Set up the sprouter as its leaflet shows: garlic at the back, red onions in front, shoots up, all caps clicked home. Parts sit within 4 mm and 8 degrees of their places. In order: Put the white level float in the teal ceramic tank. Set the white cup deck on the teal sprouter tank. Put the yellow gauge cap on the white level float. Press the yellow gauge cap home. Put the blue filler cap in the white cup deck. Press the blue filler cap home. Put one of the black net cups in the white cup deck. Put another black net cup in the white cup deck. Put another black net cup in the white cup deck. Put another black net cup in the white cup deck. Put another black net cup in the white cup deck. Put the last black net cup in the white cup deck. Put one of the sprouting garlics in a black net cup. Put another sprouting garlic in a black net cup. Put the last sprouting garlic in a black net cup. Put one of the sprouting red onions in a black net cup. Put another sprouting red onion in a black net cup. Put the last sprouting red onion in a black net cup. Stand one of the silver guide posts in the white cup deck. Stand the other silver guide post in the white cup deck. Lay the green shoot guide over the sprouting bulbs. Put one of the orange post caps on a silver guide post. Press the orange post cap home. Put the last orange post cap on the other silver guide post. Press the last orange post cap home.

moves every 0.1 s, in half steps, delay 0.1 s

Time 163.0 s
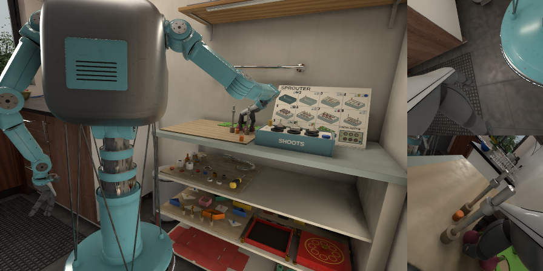C513 R560554527500600500415500553015t515526625i515569625m506543570e537497466 L332640451488583445509446417096t515512623i521394624m504394625e328519437

R500494500m500500497
R500492500
R500492500
R500494500
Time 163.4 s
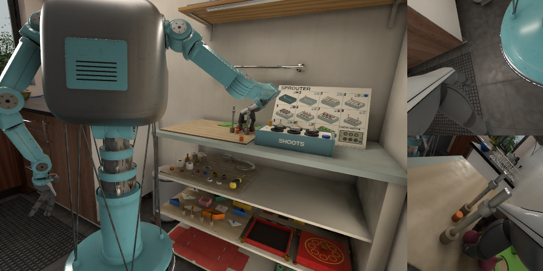C513 R560553527500600500415500553015t515526625i515569625m506543567e537497465 L332640451488583445509446417096t515512623i521394624m504394625e328519437

hold
hold
hold
R500476500
